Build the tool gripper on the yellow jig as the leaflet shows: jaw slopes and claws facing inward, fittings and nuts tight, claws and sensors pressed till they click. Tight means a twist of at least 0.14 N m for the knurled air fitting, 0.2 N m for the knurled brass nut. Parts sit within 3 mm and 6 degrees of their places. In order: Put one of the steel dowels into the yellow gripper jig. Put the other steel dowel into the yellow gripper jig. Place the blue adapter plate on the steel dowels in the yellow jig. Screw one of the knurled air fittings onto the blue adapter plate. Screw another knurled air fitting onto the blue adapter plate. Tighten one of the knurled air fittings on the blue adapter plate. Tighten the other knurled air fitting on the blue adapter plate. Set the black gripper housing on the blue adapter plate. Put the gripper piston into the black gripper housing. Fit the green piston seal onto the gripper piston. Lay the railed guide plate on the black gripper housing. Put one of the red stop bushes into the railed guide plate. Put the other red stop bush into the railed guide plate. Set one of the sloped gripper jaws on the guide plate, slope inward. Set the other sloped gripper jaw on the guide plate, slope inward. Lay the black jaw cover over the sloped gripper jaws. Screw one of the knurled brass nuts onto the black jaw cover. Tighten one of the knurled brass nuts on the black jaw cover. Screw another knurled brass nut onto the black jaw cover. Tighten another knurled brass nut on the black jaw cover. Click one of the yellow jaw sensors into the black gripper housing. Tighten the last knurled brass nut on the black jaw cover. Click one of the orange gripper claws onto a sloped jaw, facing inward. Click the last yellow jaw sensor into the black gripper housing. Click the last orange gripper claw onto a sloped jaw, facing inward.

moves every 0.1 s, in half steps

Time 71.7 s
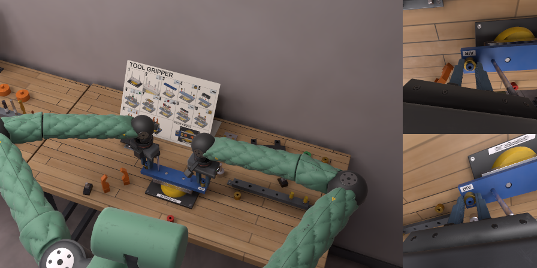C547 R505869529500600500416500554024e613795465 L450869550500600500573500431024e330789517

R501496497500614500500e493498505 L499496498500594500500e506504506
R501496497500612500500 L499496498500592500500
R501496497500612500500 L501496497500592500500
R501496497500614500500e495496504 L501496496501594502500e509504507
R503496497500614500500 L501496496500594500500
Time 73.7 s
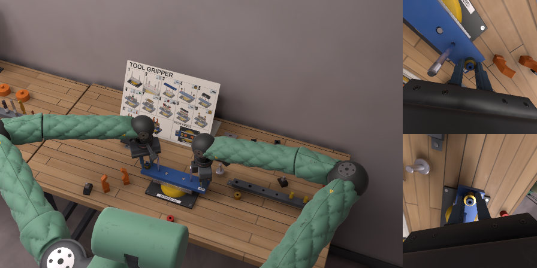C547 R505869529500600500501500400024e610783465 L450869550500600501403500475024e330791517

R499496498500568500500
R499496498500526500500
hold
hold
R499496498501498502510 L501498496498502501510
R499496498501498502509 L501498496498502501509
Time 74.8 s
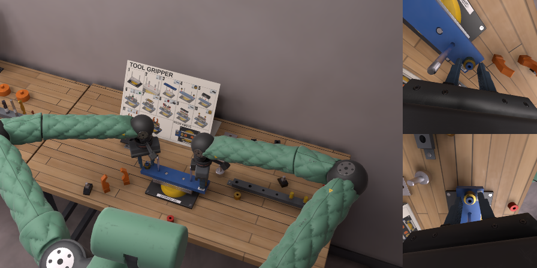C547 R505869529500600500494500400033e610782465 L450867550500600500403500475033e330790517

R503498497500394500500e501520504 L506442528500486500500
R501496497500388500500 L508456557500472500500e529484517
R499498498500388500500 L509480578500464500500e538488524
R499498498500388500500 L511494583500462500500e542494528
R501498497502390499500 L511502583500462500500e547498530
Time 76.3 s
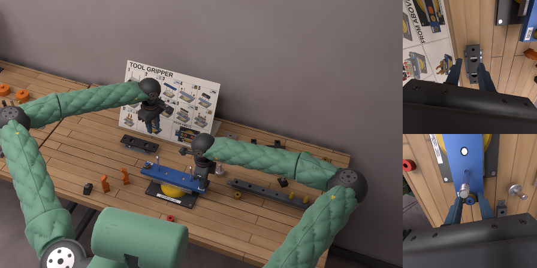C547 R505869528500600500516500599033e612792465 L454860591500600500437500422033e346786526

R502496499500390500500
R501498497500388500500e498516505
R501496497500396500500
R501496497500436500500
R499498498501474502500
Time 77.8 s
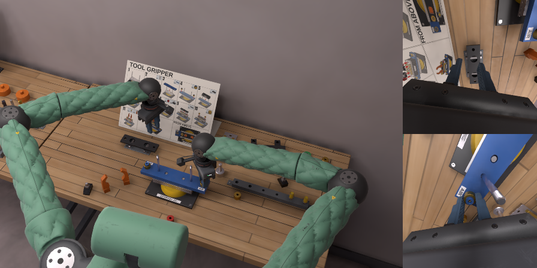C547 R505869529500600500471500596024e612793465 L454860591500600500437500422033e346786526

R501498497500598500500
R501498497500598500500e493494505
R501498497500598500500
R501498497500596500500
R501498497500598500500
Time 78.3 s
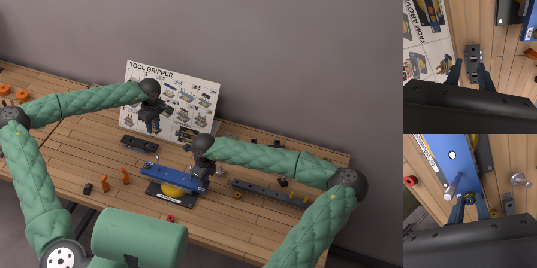C547 R505869529500600500556500583024e612791465 L454860591500600500437500422033e346786526

R501498497500598500500
R501498497500598500500e490496508
R501498497500596500500
R501498497500590500500
R501496497500586500500
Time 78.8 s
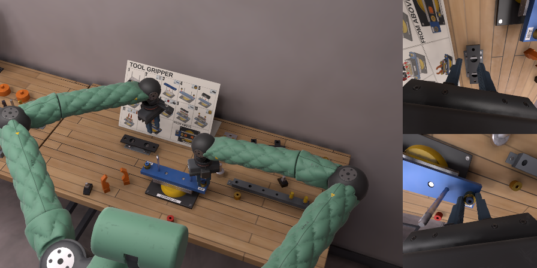C547 R505869529500600500600500510024e612788465 L454860591500600500437500422033e346786526

R501496497500576500500
R501496497500568500500e490498508
R501496497500566500500
R501496497500560500500
R501496497500556500500
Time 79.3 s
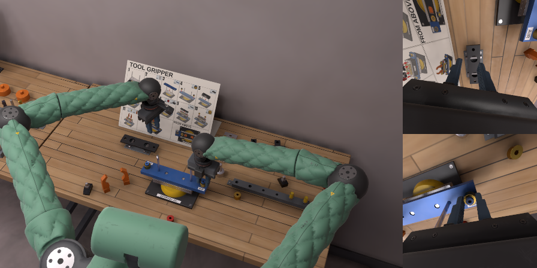C547 R505869529500600500587500450025e611787465 L454860591500600500437500422033e346786526

R501496497500550500500
R501496497500532500500
hold
hold
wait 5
R501496497500502500510
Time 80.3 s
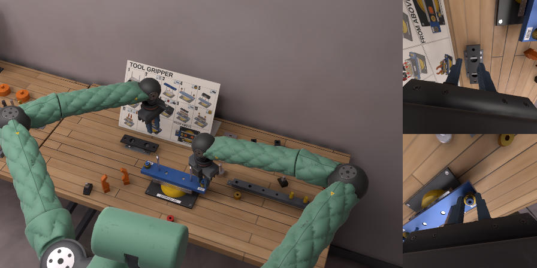C547 R505869529500600500573500431024e611786465 L454860591500600500437500422033e346786526

R501496497500502500509
hold
hold
R499484498e493494505
R499460498
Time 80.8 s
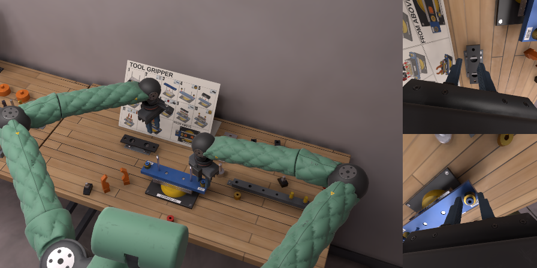C547 R505868529500600500572500431033e611785465 L454860591500600500437500422033e346786526

R513444508502504499500
R538446524500514500500
R562466542500522500540
R577490555500528500540
R581504560500530500540
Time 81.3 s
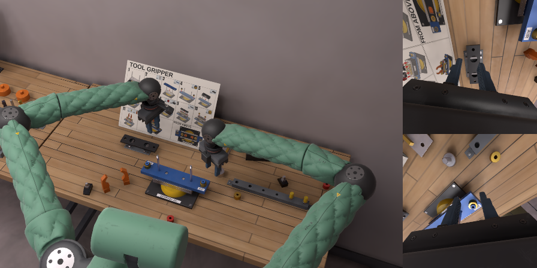C547 R516858537500600500562500421052e615781461 L454860591500600500437500422033e346786527

R584508563500532500524
R582508562502532499500e506514498
R584508561502532499500
R584506561502532499500
R584508561500532500500
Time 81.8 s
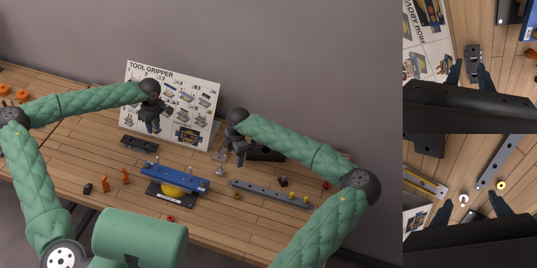C547 R538861555500600500536500407076e618784458 L454860591500600500437500422033e346786526

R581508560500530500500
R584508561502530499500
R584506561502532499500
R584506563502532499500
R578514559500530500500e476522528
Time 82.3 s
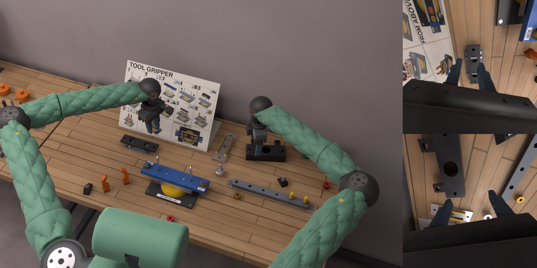C547 R559864572500600500508500400076e618788459 L454860591500600500437500422033e345786526

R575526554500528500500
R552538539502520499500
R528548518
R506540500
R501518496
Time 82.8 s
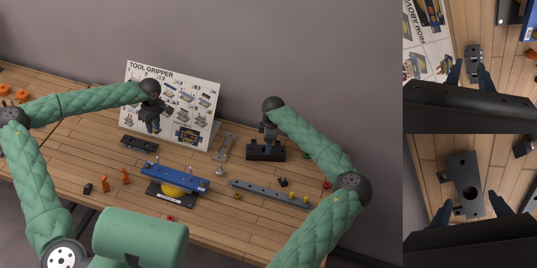C547 R571874580499600500494500400076e616794463 L454860591500600500437500422033e345786526

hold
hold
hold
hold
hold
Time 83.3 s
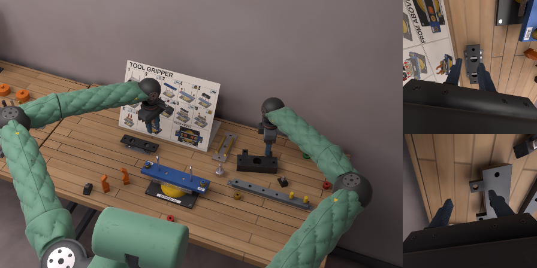C547 R571875580500600500494500400076e616794463 L454860591500600500437500422033e345786526

R486488479500502500500
R473480459
R459472438500504500500
R454474431499504498500
R467500448
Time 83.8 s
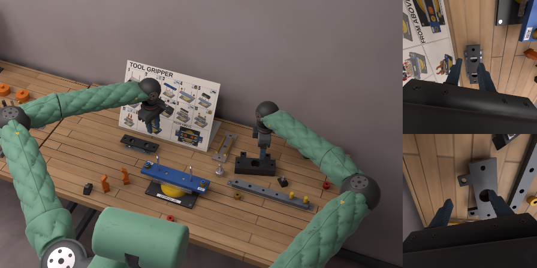C547 R563871570500600500492500400076e620790458 L454860591500600500437500422033e345786526

R484526474
R495528493
R499510498
hold
hold
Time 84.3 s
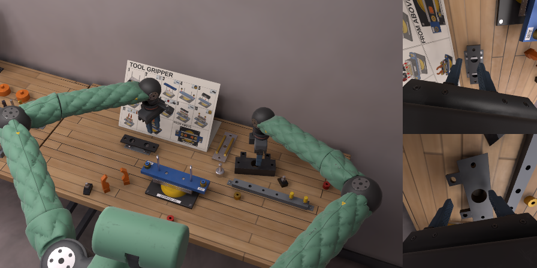C547 R561875567501600500491500400076e620792457 L454860591500600500437500422033e346786526

hold
hold
R491506480501502502500
R481518464
R485540471
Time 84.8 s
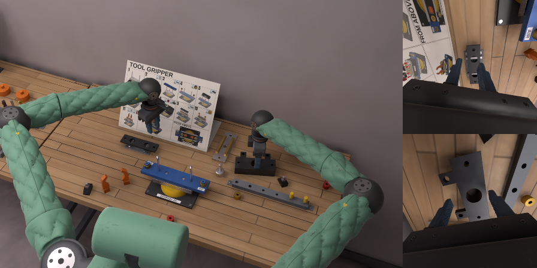C547 R559877563500600500491500400076e622792456 L454860591500600500437500422033e346786526

R493558487e489532517
R499554496e486532520
R502532499
R501512497
hold
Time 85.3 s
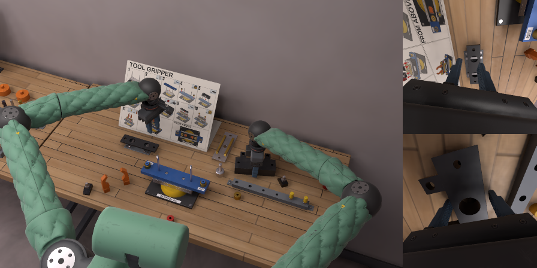C547 R558888562500600500491500400076e621797457 L454860591500600500437500422033e345786526

R501496497
R501496497500500500460
R501498497500500500460
R501498497500500500460
R501498497500500500460
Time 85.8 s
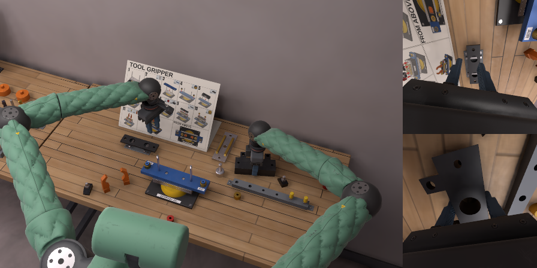C547 R558888562500600500491500400058e621797457 L454860591500600500437500422033e345786526

R501498497500500500490
R501498497500500500490
R501494497500500500490
R501472497
R499444496500496500500
R485422495502484499500
R469414490503470501500
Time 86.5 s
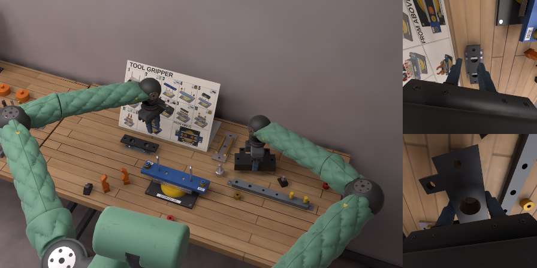C547 R556878561500600500499500400058e622793456 L454860591500600500437500422033e345786526

R461426486500464500500
R462440488500462500500
R464450489500462500500
R464450489501462502500
R463448486501462502500
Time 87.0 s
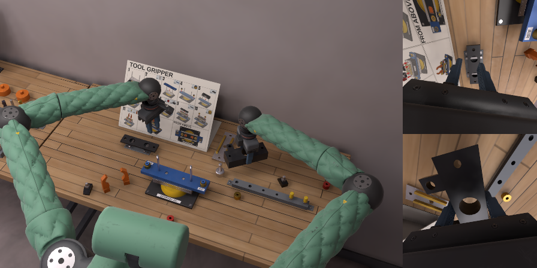C547 R546865559499600500534500406058e620787457 L454860591500600500437500422033e345786526

R463448486500462500500e479484518
R461448486500462500500
R462448488502462499500
R464450487500462500500
R464450487500462500500
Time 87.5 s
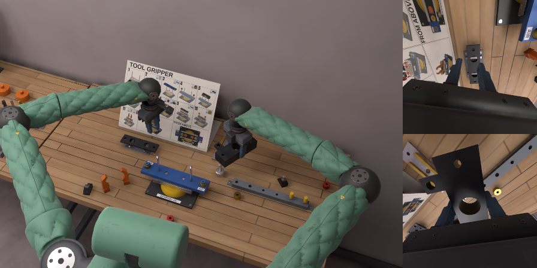C547 R536853556500600499564500424058e617782459 L454860591500600500437500422033e345786526

R464454487500464500500
R463454486500462500500
R463456486501462502500
R464460487501462502500
R464462487500462500500
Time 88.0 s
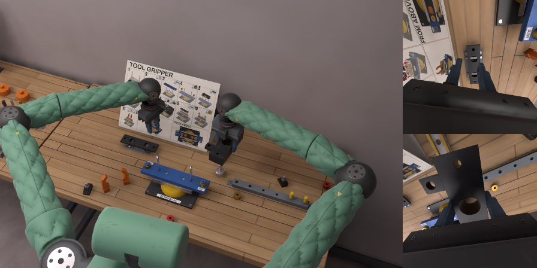C547 R526844553500600499587500451058e614779461 L454860591500600500437500422033e345786526

R464464487500462500500
R461466486500462500500e476496521
R463468486502462499500e479498518
R463468486503462501500e476500521
R464472487501464502500e476504521
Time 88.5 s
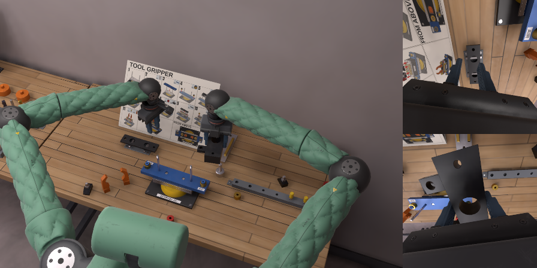C547 R515837550500600500599500484058e610776464 L454860591500600500437500422033e346786526

R464474487500462500500e473504525
R464476487500462500500e475506524
R464478487500464500500e478506521
R463480486500462500500e476508521
R463482486500462500500e476508521
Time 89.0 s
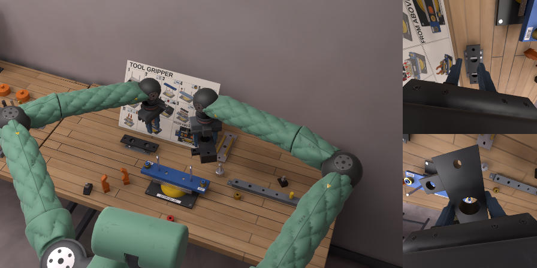C547 R505834547500600499598500520058e605775468 L454860591500600500437500422033e346786526

R464484487501462502500e475512524
R463486486501462502500e475512524
R463490486500462500500e473514525
R463490486500462500500e471514525
R464492487500464500500e476514521
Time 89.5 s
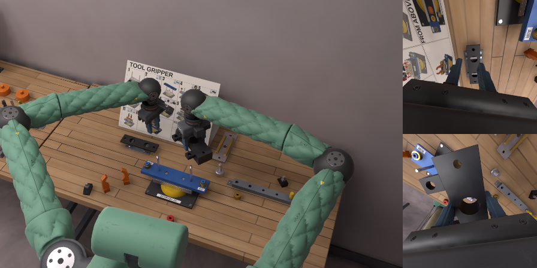C547 R495833545500600499585500553058e600776472 L454860591500600500437500422033e346786526

R464492487501464502500e474512522
R463492486501462502500e472512523
R466490487500462500500
R463490486500462500500
R464492487500462500500
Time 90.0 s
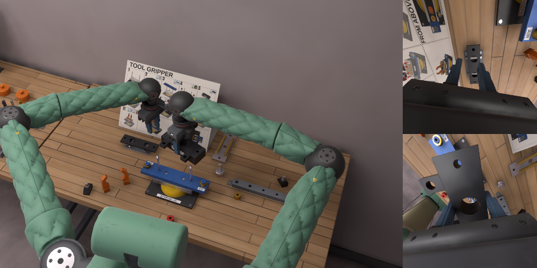C547 R485833542500600499562501579058e594777476 L454860591500600500437500422033e346786526

R464496487500462500500
R463502486500462500500
R465514485501464502500
R480532490501478502500
R492544494
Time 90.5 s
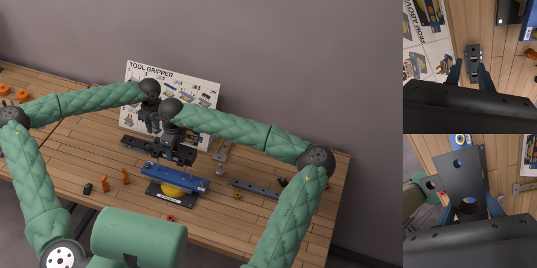C547 R477839540500600500537500593058e589782480 L454860591500600500437500422033e346786526

R501528497
R501504496500500500500
hold
hold
R501500497502500499500
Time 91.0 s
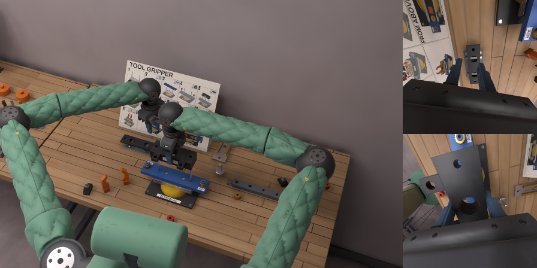C547 R477842539500600500537500593058e589784480 L454860591500600500437500422033e346786526

R501510497502498499500
R501514497
R501512497
R501526497
R501544496e496530508
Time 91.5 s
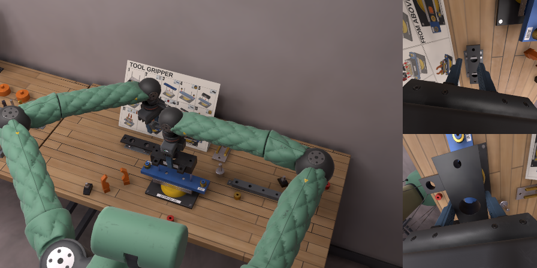C547 R477850540501600500536500593058e589787481 L454860591500600500437500422033e346786526

R501556496e493540511
R501558497e491544512
R501556497e494540508
R501554496e493542509
R501534496e494528506
